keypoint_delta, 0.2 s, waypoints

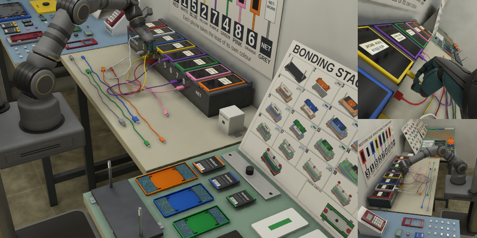R -92 716 1606, 17 98 9, 47 1 -88, 0, tips 13 34 91, 16 45 92, 6 38 53. Base. Camera 802, 1 54 84, 100 -2 0

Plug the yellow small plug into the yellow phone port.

R500500499499500504503501496t505520485i505481485m500499499 B500500500
